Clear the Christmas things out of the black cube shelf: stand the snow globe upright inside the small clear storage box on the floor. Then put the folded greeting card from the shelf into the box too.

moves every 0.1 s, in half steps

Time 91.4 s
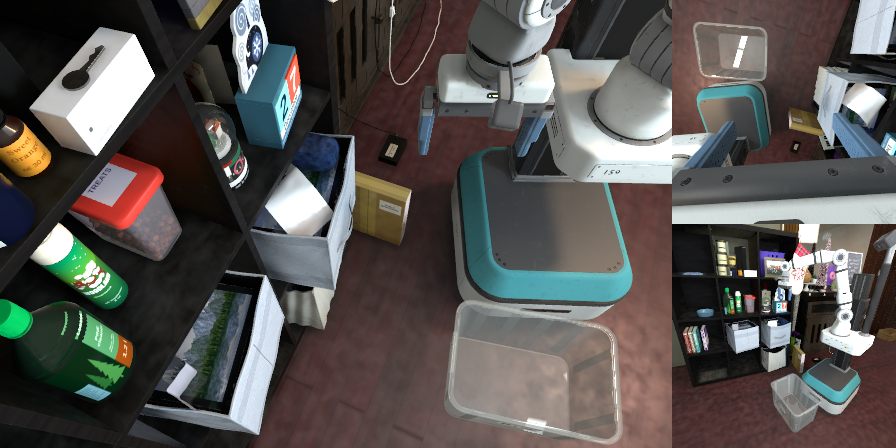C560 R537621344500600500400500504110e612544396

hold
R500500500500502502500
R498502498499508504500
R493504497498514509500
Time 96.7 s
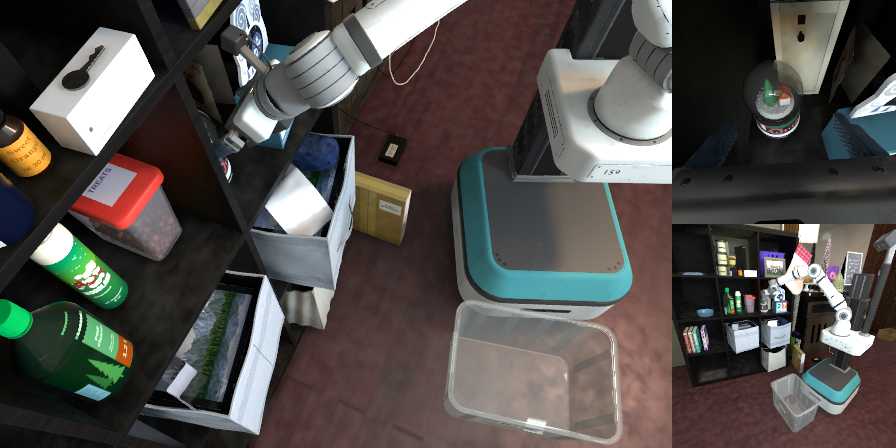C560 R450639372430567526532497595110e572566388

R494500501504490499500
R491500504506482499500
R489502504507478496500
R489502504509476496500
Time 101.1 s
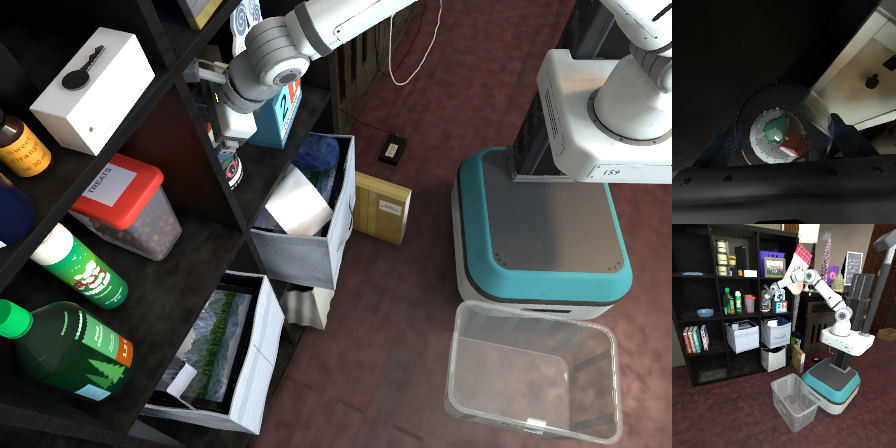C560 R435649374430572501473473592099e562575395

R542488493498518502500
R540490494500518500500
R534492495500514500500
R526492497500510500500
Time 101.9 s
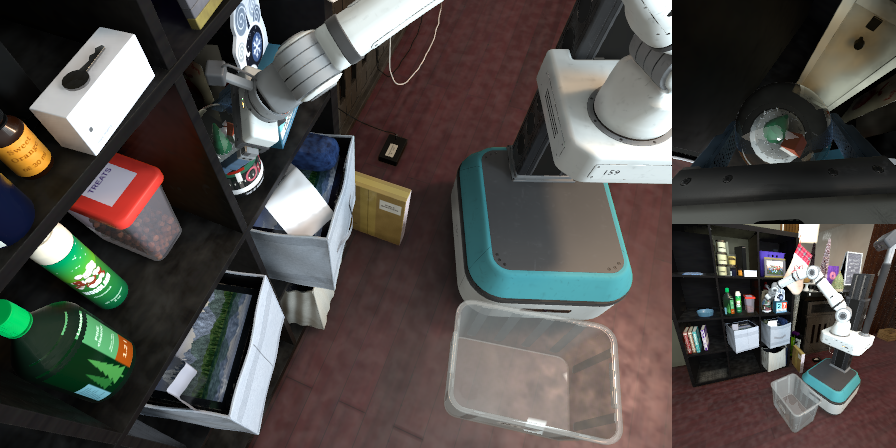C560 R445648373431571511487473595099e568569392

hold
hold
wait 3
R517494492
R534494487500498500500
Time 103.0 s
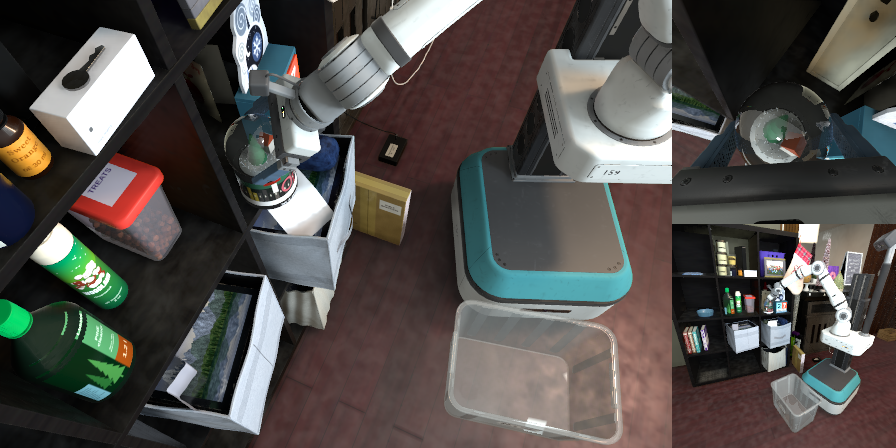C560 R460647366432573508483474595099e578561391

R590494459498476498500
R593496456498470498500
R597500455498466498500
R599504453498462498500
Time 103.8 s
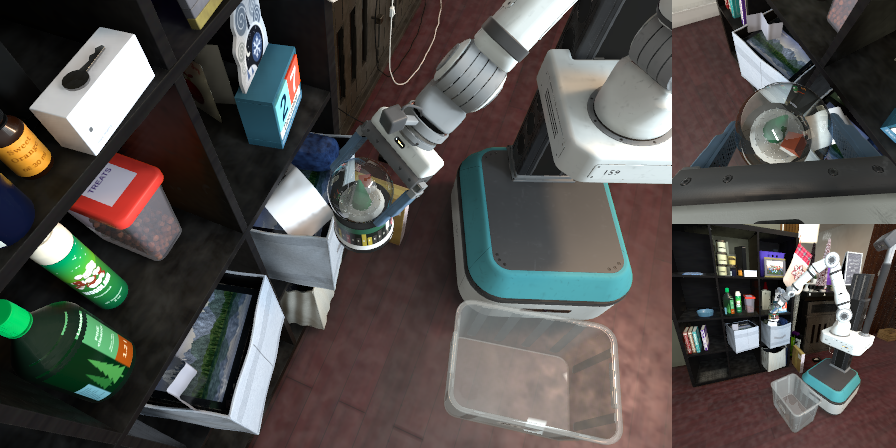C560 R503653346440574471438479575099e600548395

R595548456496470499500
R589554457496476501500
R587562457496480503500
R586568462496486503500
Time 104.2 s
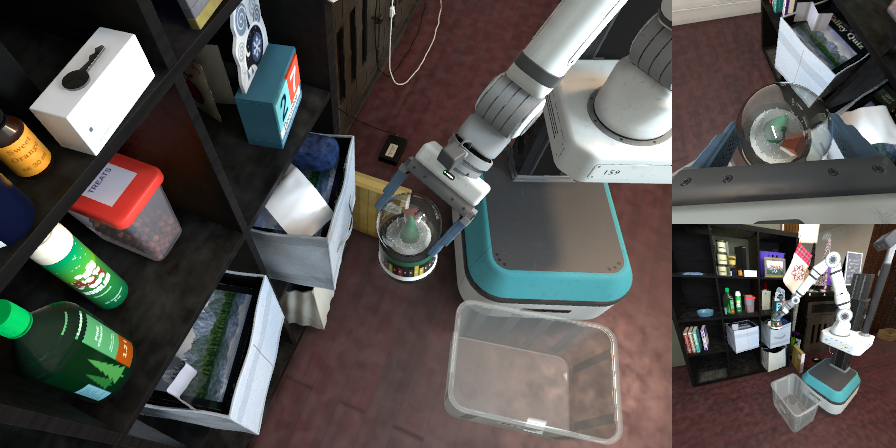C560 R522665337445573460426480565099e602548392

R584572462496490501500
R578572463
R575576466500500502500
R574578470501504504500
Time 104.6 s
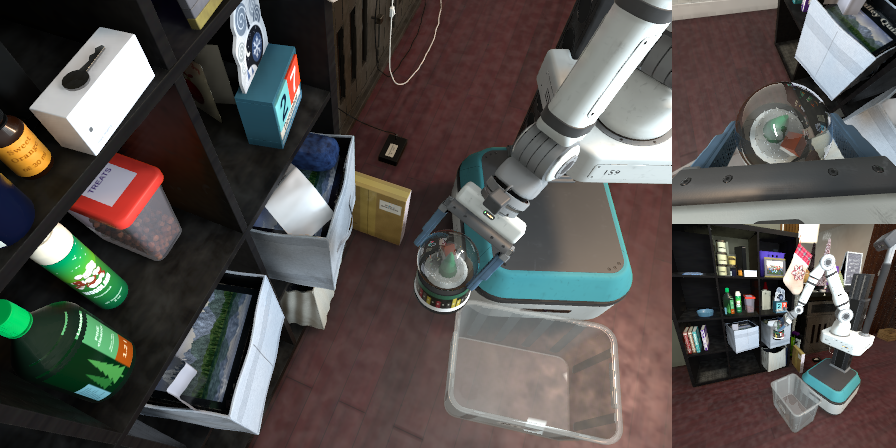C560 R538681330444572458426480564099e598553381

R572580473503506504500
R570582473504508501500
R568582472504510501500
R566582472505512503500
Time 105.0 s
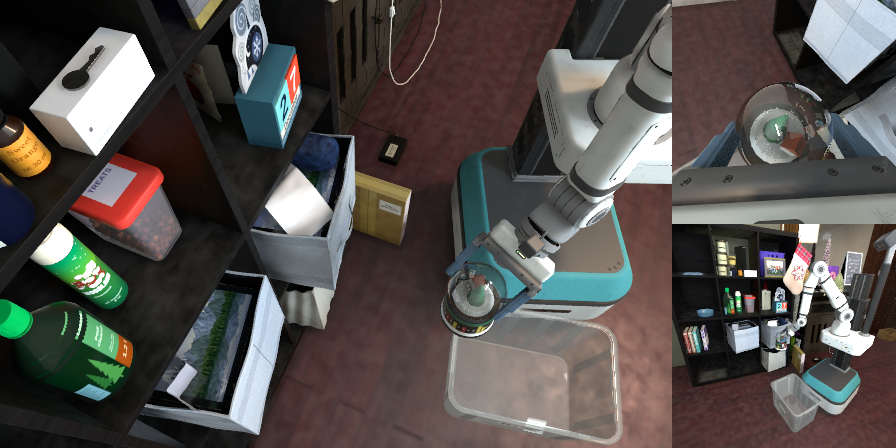C560 R550697325441572463430477567099e596564361

R564584474505512503500
R564586474504512501500
R563586477502510500500
R560586475502510500500
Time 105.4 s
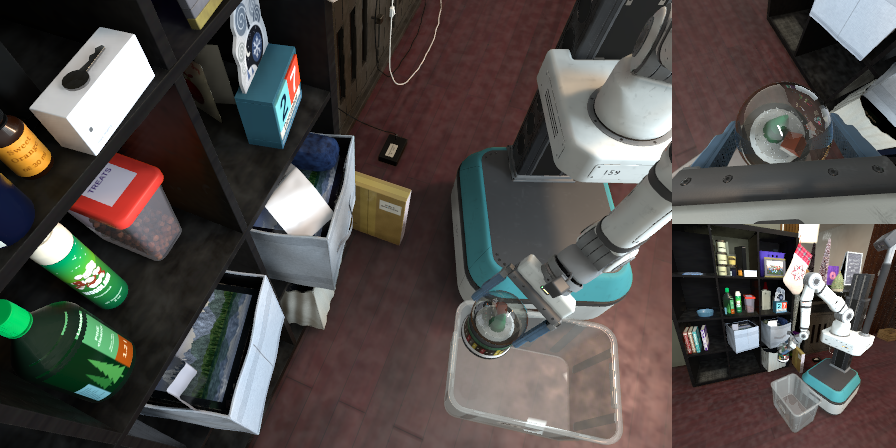C560 R565719319436572472437473573099e601581339

R557590478502512502500
R553592479500512502500
R549596482500510500500
R543596483498510498500
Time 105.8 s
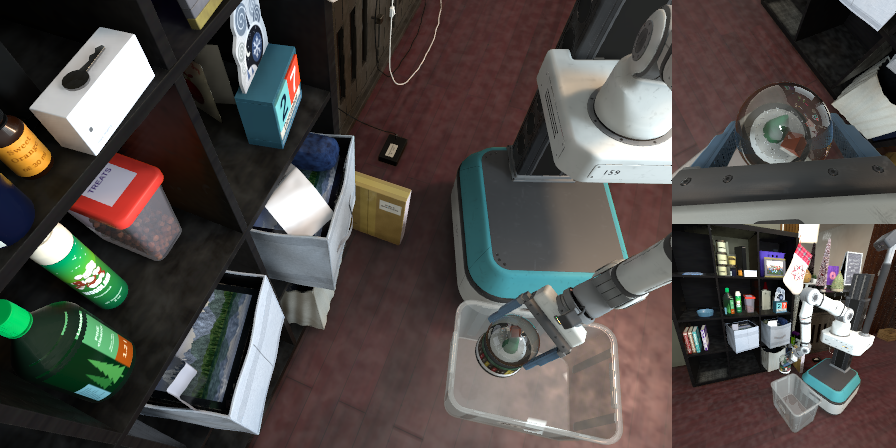C560 R575739315433571478444472578099e611602323

R540598486498510498500
R532600489498510500500
R525604493500508500500
R516606497500508498500
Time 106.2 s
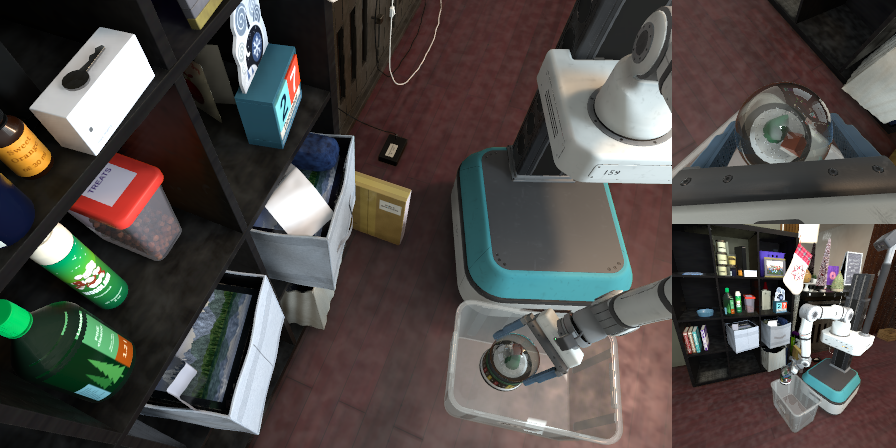C560 R581762313432571482450473582099e619625315

R508606498500506498500
R504606499500504500500
R502606502
R502606502
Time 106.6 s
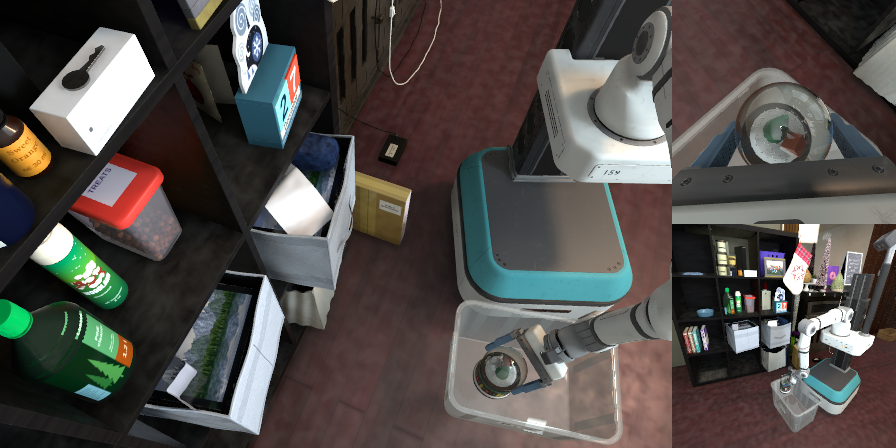C560 R582786313432571484452473583099e620648313

R502606500
R502606500
R502598502
R502588500
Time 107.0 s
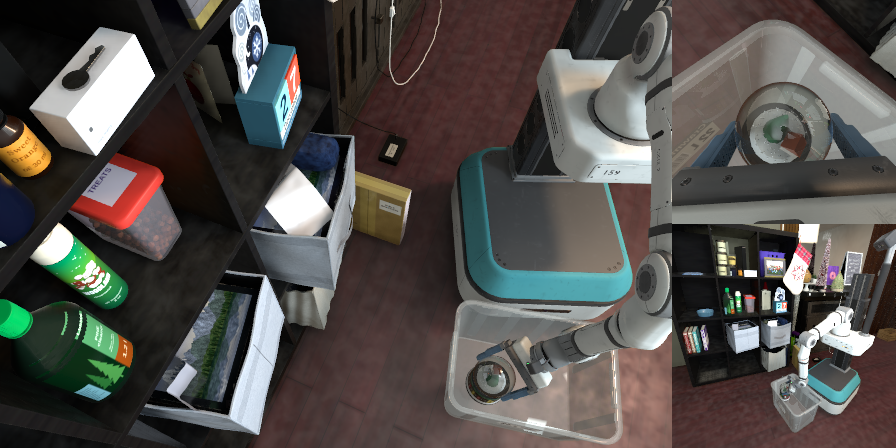C560 R582809313432571484452473583099e621671318

R502566498
R502542500
R502518500
hold
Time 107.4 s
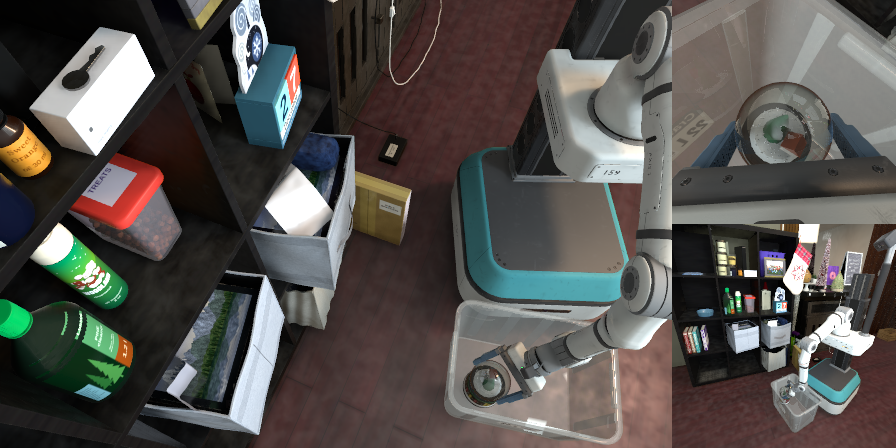C560 R582818313432572484452473583099e622682322

hold
hold
R500498500
R500510500e500512498
R500528502e500530498
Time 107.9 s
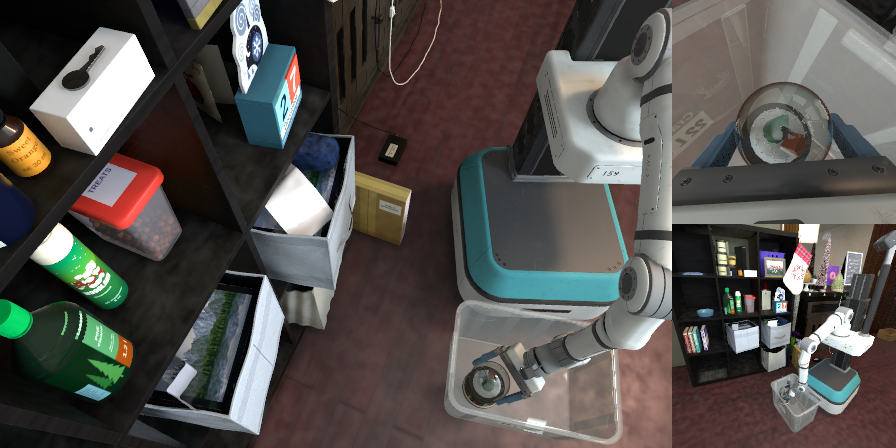C560 R582820313432572484452473583099e621684322

R500542502e502544500
R502546500e502548502
R502544500e502546502
R502534500e502536498
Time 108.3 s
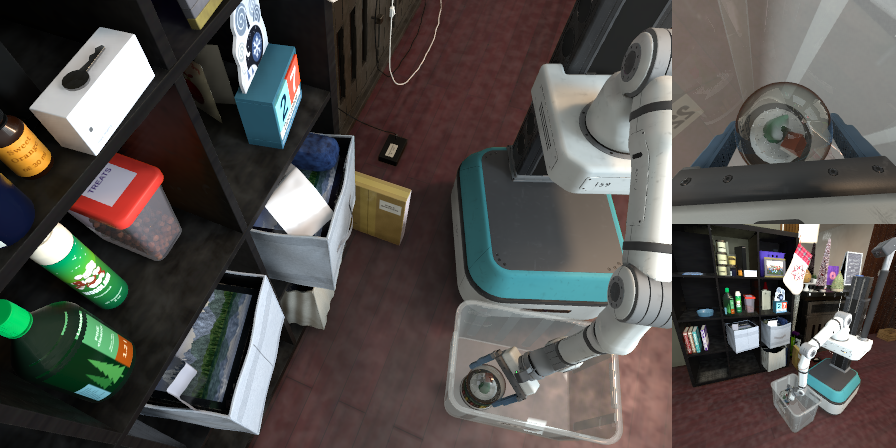C560 R582830313432572484452473583099e622694323

R500518498e498518492
hold
R500494500
hold
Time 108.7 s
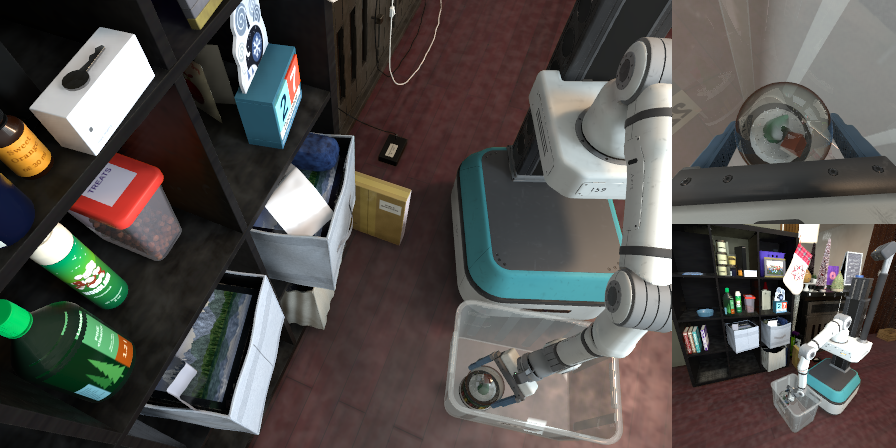C560 R582832313432572484452473583099e621697322

hold
hold
R502500500498500500500
R502504500
R500506500
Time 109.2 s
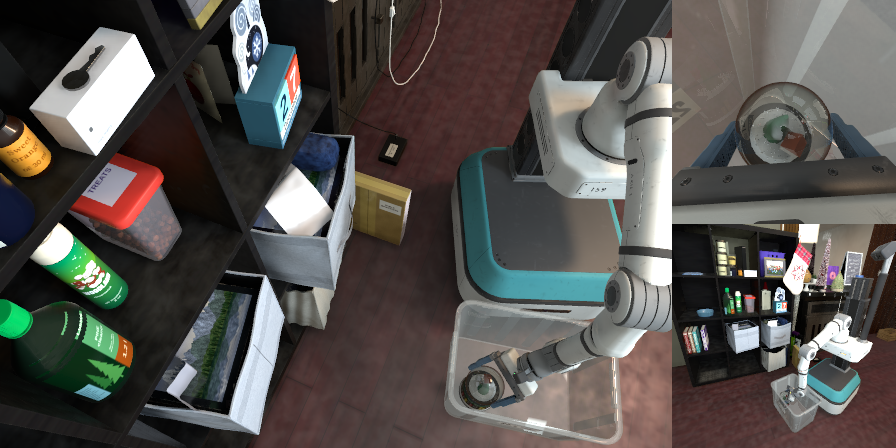C560 R582833313432572483452474583099e621698322

R500506500
R500506500
R502506500
R502496500
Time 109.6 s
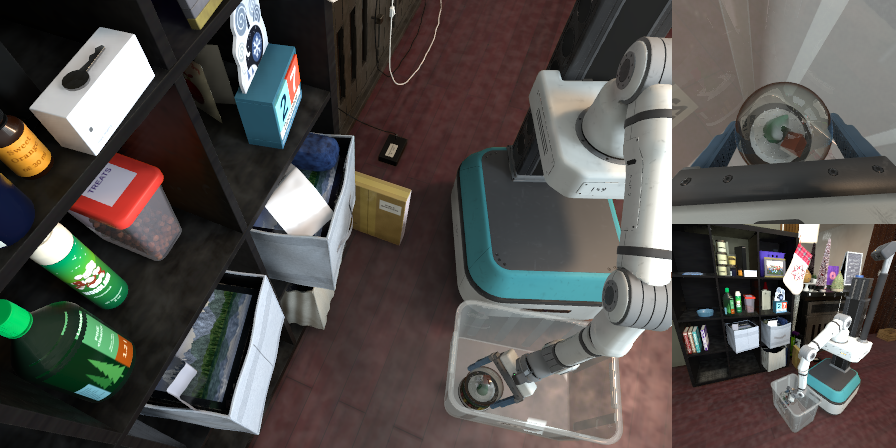C560 R582834313432571484452473583099e622699323

hold
hold
hold
R500496500
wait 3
R500502500500500500511
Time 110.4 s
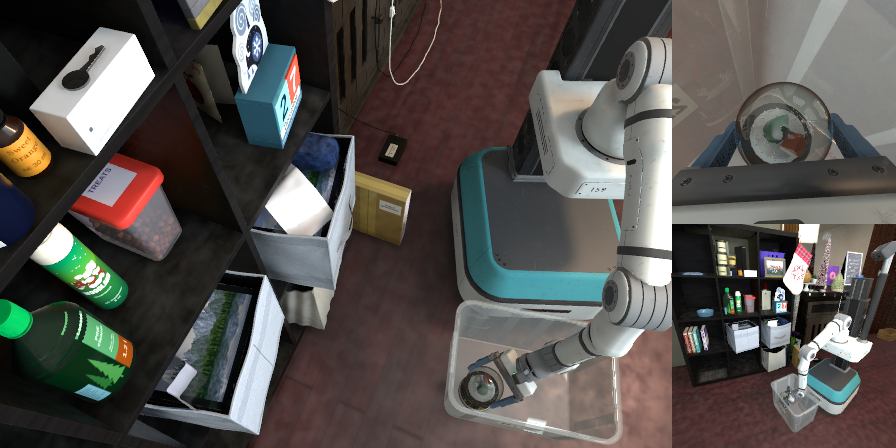C560 R582834313432572483452473583099e621699323

hold
hold
R500502500498500500500
hold
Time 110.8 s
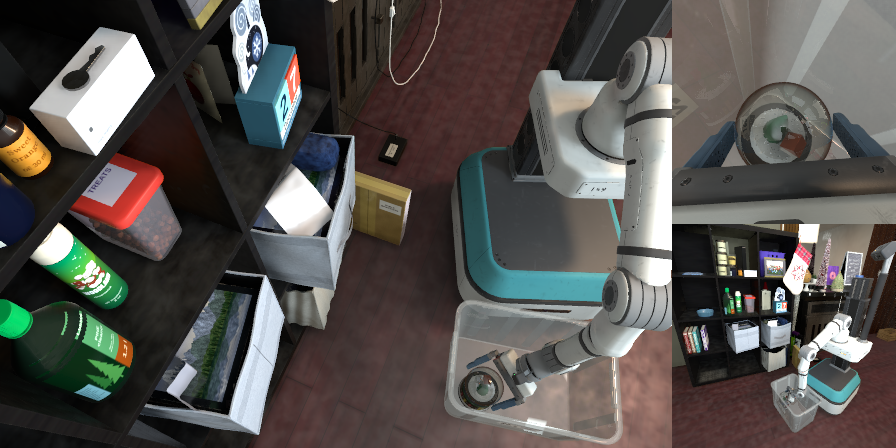C560 R582835313432571483452473583110e622700323

hold
hold
R511486504
R522472506500498500500
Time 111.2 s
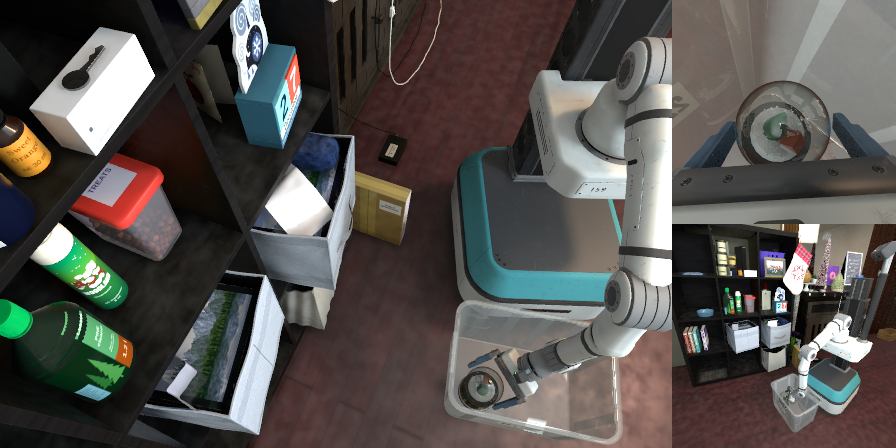C560 R583833313432571483452474584110e622699323

R526456505
R522442506
R513418503
R504402501500502500500
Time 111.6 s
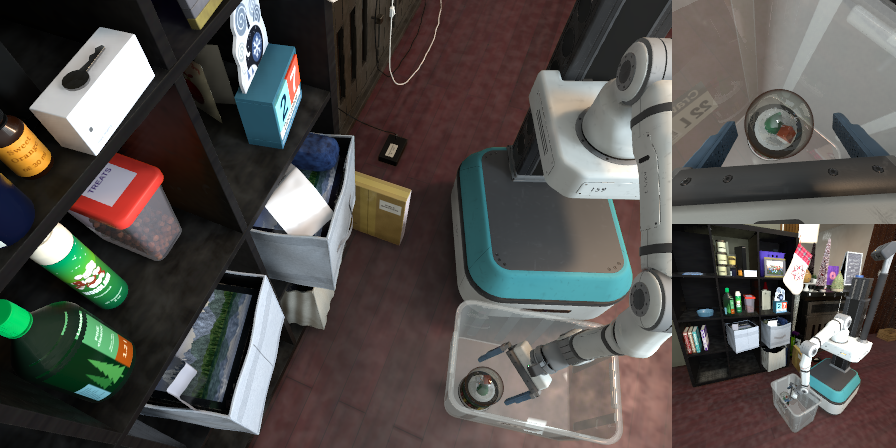C560 R587819314432571482451474583110e626687317

R500392500
R498390500
R498388500
R498386500
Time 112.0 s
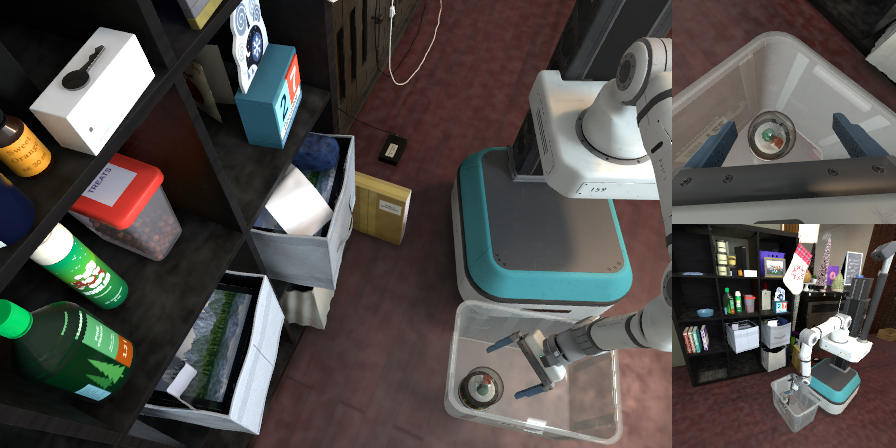C560 R587798314432571483451474583110e625664313

R496386501502504502500
R491388504502506502500
R481390508500508502500
R474392512498510502460
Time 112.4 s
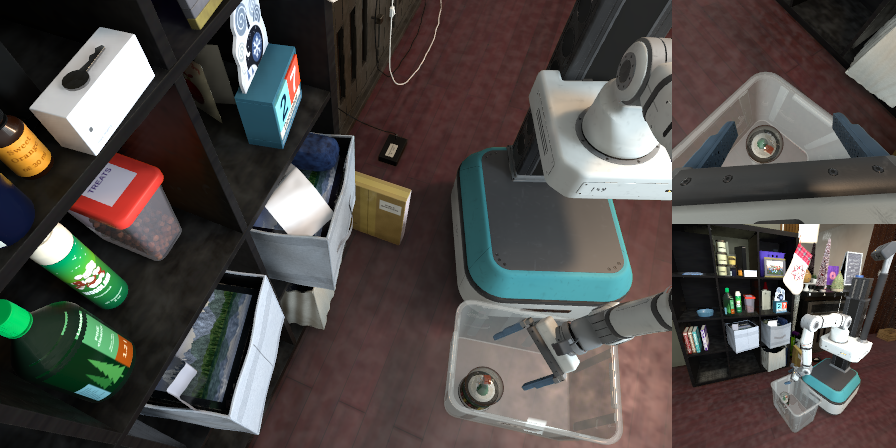C560 R585774315431571485454473585110e624640314

R468394515498514502460
R462394516499516504460
R457396519499518504460
R453398522499520504460
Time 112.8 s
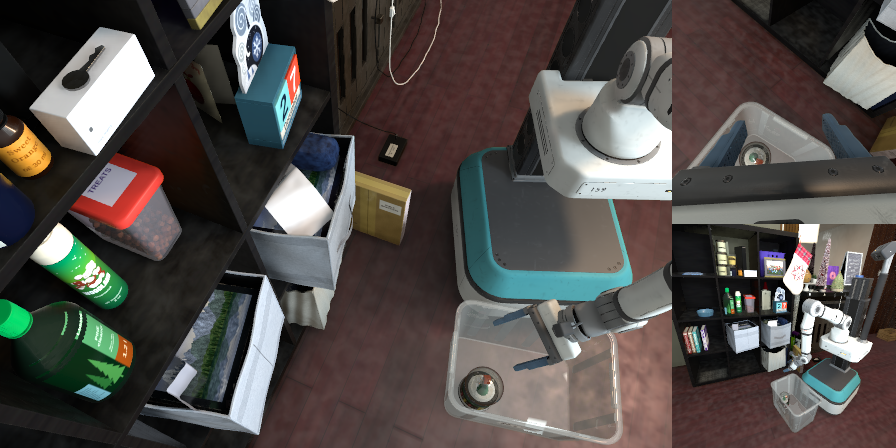C560 R576749319428569493466474590082e619618321

R450400523497520505460
R448400523495520505460
R446402523495522505466
R446402523495522505500
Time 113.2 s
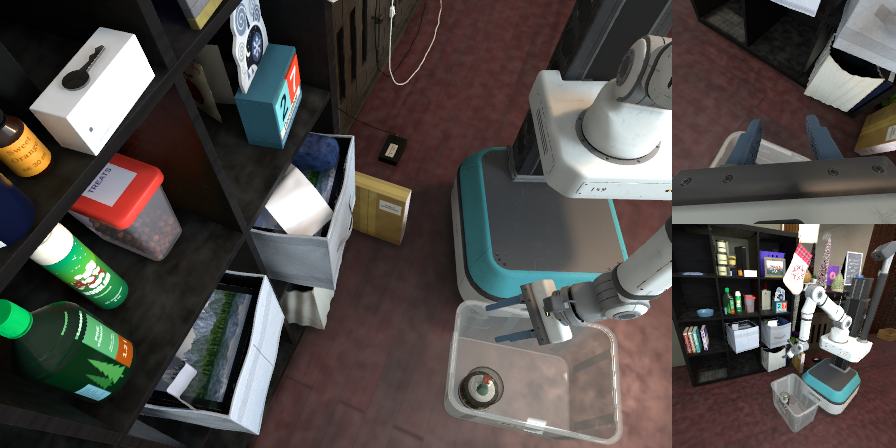C560 R565728324426567502481476595046e613599333

R444404524495522505500
R442404526495524505500
R442406526495524505500
R442406526493524506500
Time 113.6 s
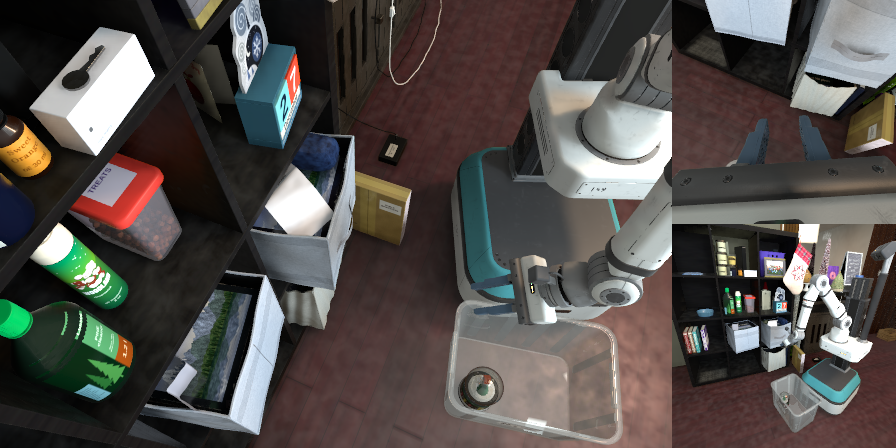C560 R555711328425565511496479598035e609583348

R440404527493524506500
R440404527493524506500
R440406527493522507500
R441408529493522507500
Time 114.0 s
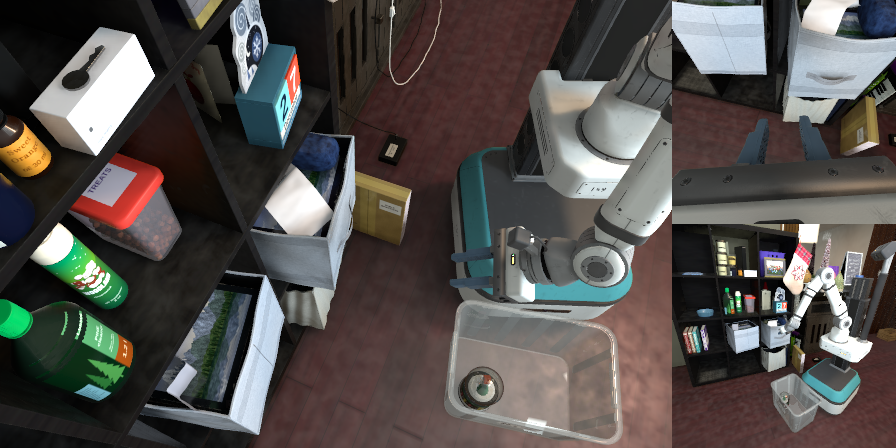C560 R541688335425563521515485598035e608573363

R437410529493524507500
R433412532493524506500
R430416535493524506500
R428420537493526506500
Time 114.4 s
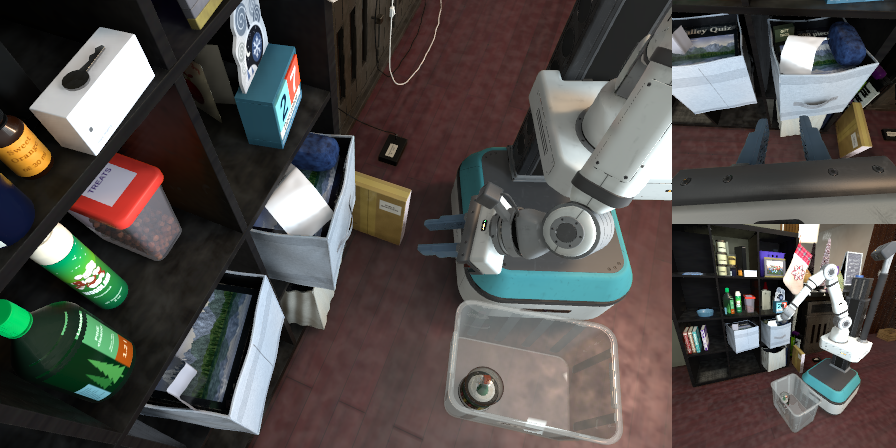C560 R526670342428562531533491594035e608567374

R422428539493526506500
R417436542495524505500
R413446544495524503500
R410456547495524503500
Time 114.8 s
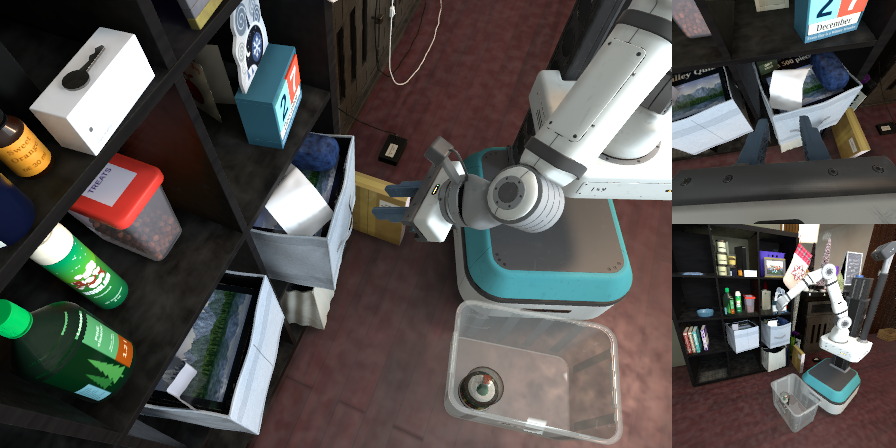C560 R509658350433562541550497586035e603566379

R406468548496524503500
R404480550496522503500
R403494553496520501500
R403504553496518501500
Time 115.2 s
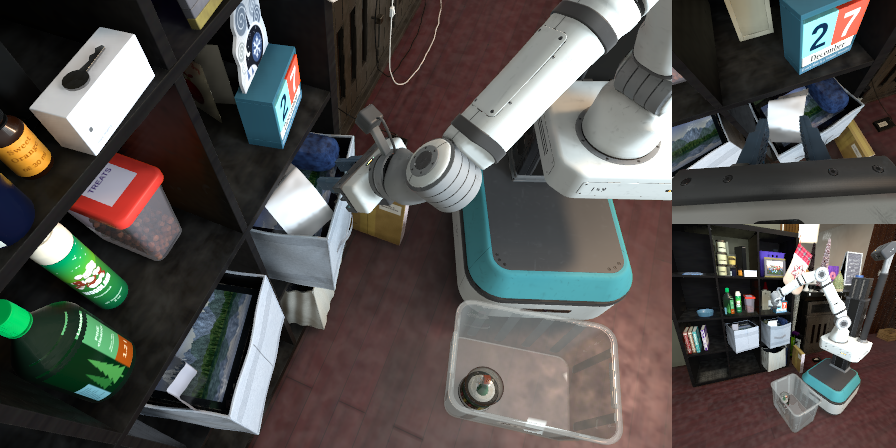C560 R488654361440563549563499577035e591571380

R402516551498516500500
R406522550500514500500
R416524546500510500500
R427520540
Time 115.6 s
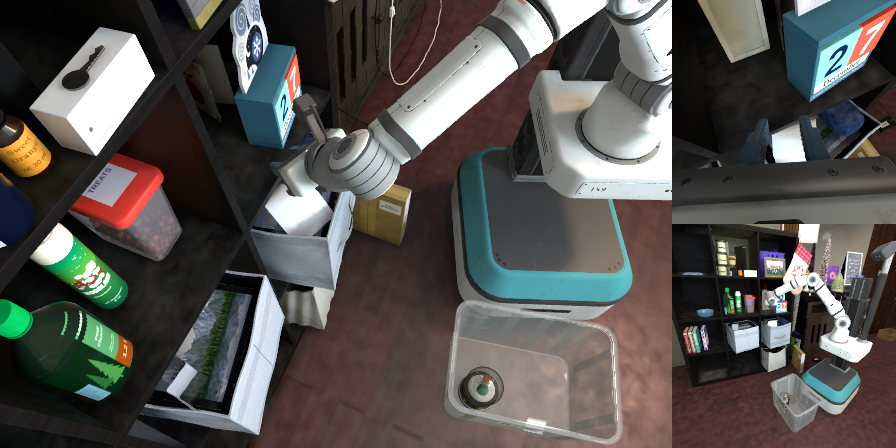C560 R469659371446564554570499571035e577581380

R445516530500502502500
R461510520
R479504508
hold
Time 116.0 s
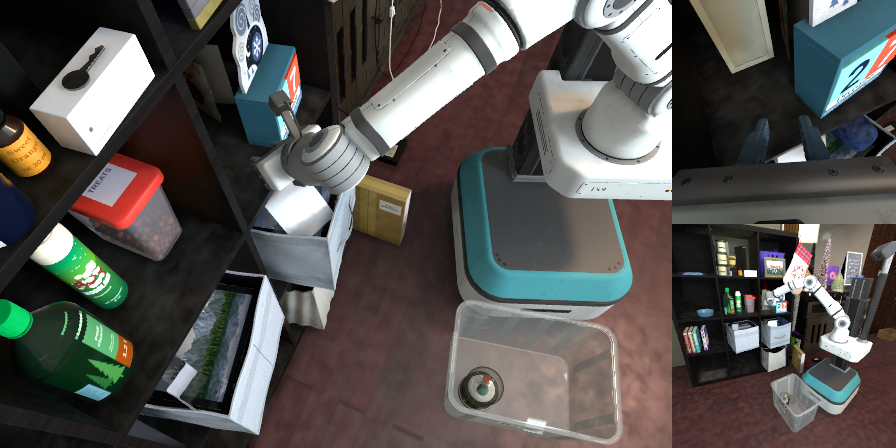C560 R462661375446564555571500571035e570586380

R500500500
R502500500
R500500500
R491506506
R478512513
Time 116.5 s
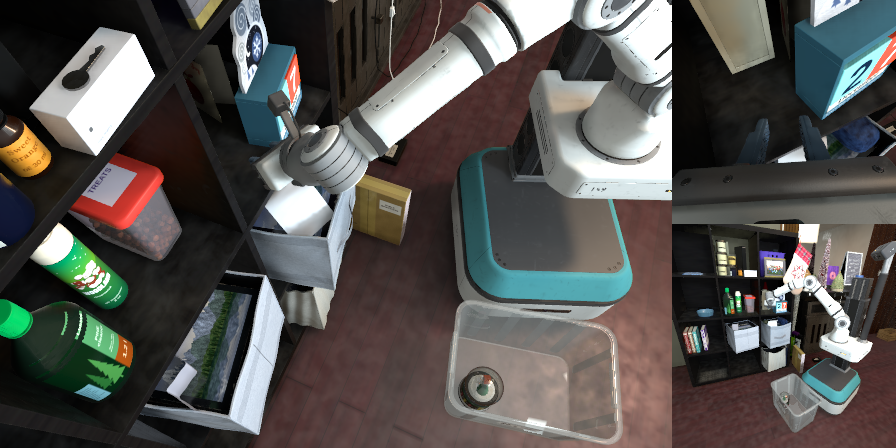C560 R461662376445564555571500571035e570586381

R462522524500502500500
R449528531
R444530536500502500500
R446526536
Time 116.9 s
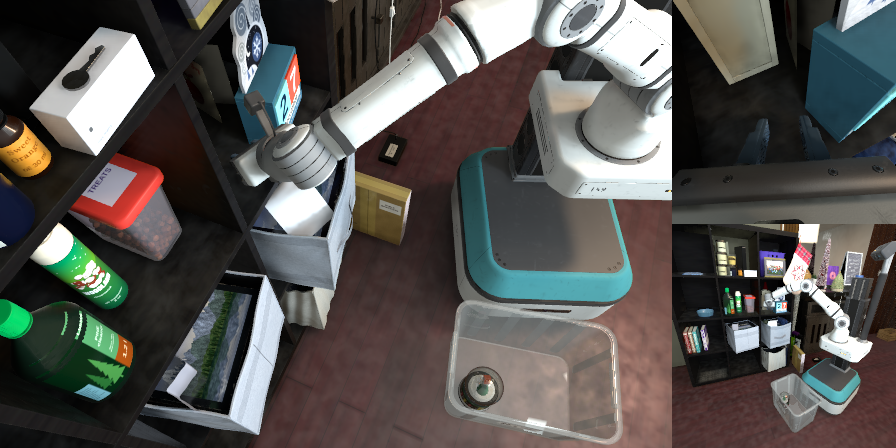C560 R450667382447564555572500570035e563594382

R448520535
R452514532
R463506528
R477504525
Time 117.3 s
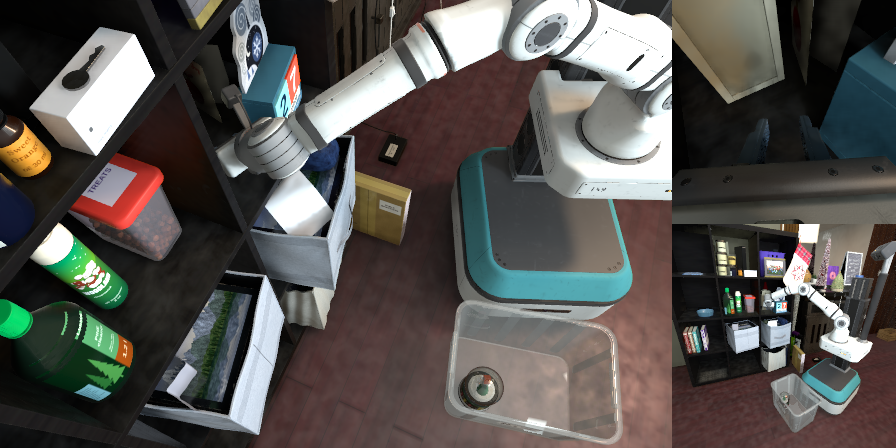C560 R441670388446564555572500570035e556601385

R496502519
R511500512
R518498507
R518500509
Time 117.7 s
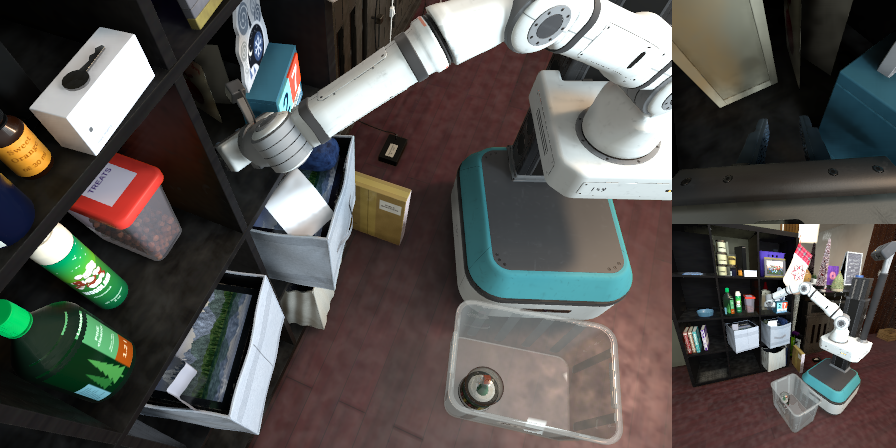C560 R443671391446564555572500570035e557599386

R518500509
R518498509
R518500509
R518500509
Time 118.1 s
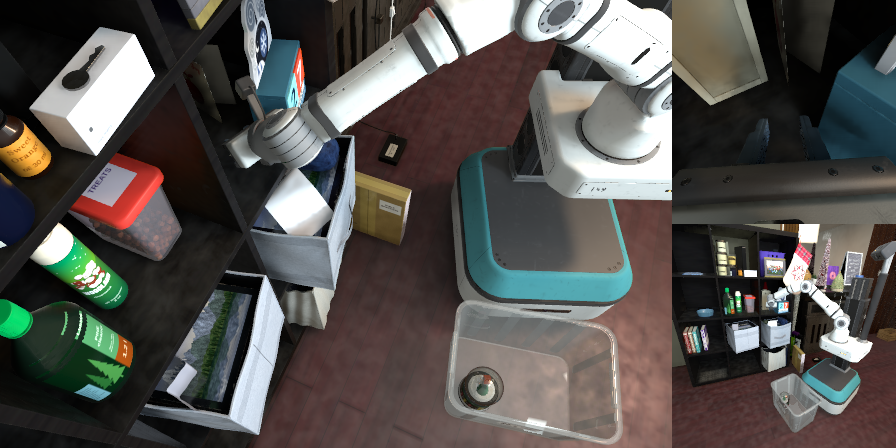C560 R447670393446564555572500570035e559596387

R518500509
R516500509
hold
hold
